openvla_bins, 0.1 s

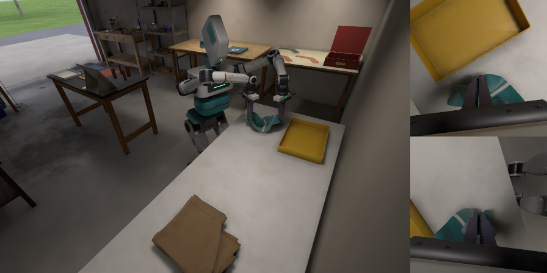R 315 -154 1411, 10 82 57, -41 -49 77, 7. L 522 -133 1368, 14 85 51, -80 40 -44, 4. Base. Camera 872, -5 -79 -61

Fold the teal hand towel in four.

126 125 121 124 118 120 0 128 120 128 125 128 125 0 128 128 128
